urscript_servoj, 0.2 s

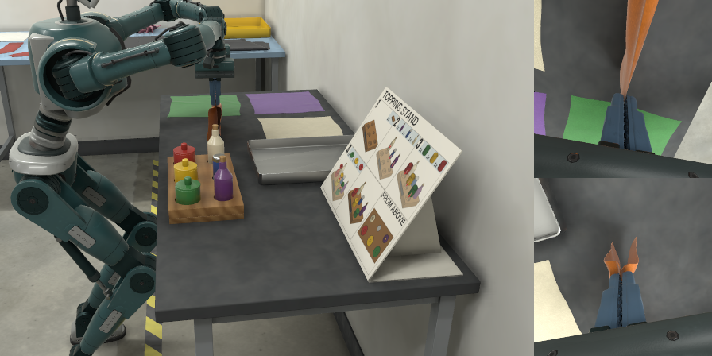R joints 110 26 -98 105 -72 86 -11, 407 -58 942, -1 1 -100, -100 4 1, 2. L joints 107 40 -96 109 104 -91 -23, 417 142 942, 0 1 -100, -100 3 0, 2. Torso joints 294. Base. Camera 285 -1724 1448, 15 90 -41, 99 -16 1
servoj([1.9141, 0.4555, -1.7130, 1.8273, -1.2619, 1.4983, -0.1919]) # right
rq_move(250) # right
servoj([1.8731, 0.6963, -1.6754, 1.9065, 1.8149, -1.5891, -0.4037]) # left
rq_move(250) # left
set_torso([0.294])
set_base([0.000, 0.000, 0.0000])

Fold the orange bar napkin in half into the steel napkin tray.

servoj([1.9156, 0.4568, -1.7113, 1.8090, -1.2582, 1.4930, -0.1516]) # right
rq_move(249) # right
servoj([1.8700, 0.6718, -1.6718, 1.8481, 1.7933, -1.6052, -0.4911]) # left
rq_move(245) # left
